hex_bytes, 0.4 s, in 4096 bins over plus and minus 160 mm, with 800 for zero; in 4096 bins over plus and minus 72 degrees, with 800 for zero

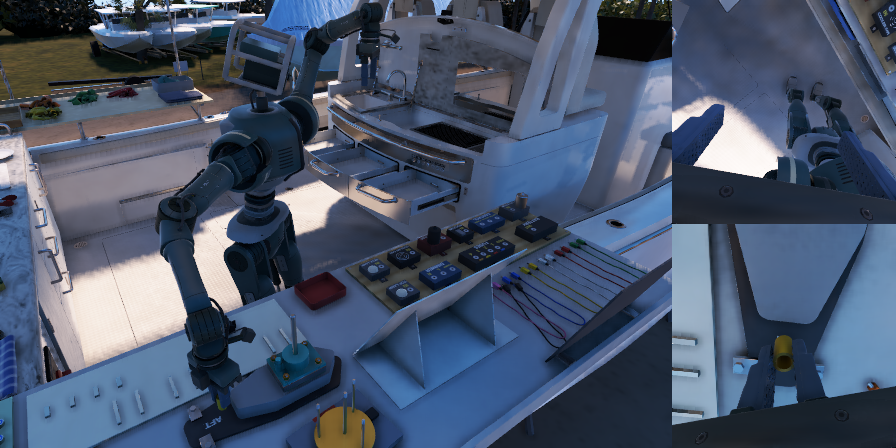R -250 794 615, 1 100 0, 80 0 -60, 17. L 115 330 1574, 0 100 0, -31 0 -95, 110. Base. Camera 865, 0 51 86, 100 0 0

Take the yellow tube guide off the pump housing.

7A37E4981800800800EA8800800800800800800000800800800
